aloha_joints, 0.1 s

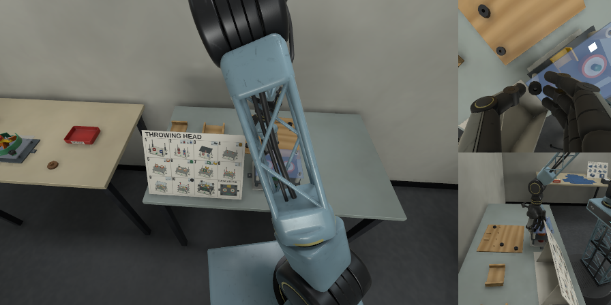R joints -31 35 -39 120 37 37 107, 609 -12 973, -1 0 -100, -78 -62 0, 33, tips 0 -30 176, 30 27 178, 0 27 178, -30 27 178. Torso joints 569. Base. Camera 15 195 1714, 61 -8 -79, -12 -99 0
[-0.538, 0.617, -0.688, 2.102, 0.651, 0.651, 1.868, 0.22, 0.000, -0.030, 0.176, 0.030, 0.027, 0.178, 0.000, 0.027, 0.178, -0.030, 0.027, 0.178, 0.569, 0.000, 0.000, 0.000]

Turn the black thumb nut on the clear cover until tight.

[-0.445, 0.580, -0.573, 2.102, 0.550, 0.616, 1.507, 0.22, 0.000, -0.030, 0.176, 0.030, 0.026, 0.178, 0.000, 0.027, 0.178, -0.030, 0.027, 0.178, 0.569, 0.000, 0.000, 0.000]
